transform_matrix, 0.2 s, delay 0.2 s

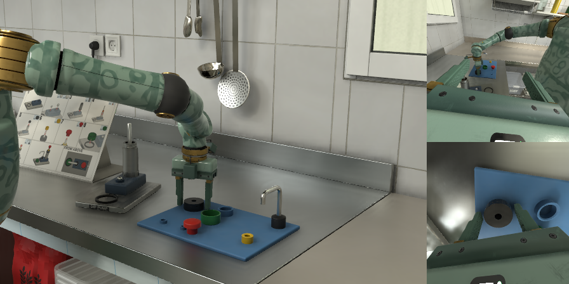R 526 -307 27, -1 1 -100, 30 -95 -1, 66. L 399 148 351, -5 -100 -7, -99 6 -12, 110. Base. Camera -638 -1153 546, 80 54 -24, 56 -83 1
right matrix: 0.955 0.297 -0.011 0.526 0.297 -0.955 0.009 -0.307 -0.008 -0.012 -1.000 0.027; gripper: 0.066
left matrix: -0.123 -0.991 -0.050 0.399 -0.063 0.058 -0.996 0.148 0.990 -0.119 -0.070 0.351; gripper: 0.110
base: 0.000 0.000 0.000

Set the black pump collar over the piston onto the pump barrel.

right matrix: 0.955 0.297 -0.010 0.527 0.297 -0.955 0.009 -0.307 -0.007 -0.012 -1.000 0.028; gripper: 0.047
left matrix: -0.123 -0.991 -0.050 0.399 -0.063 0.058 -0.996 0.148 0.990 -0.120 -0.070 0.351
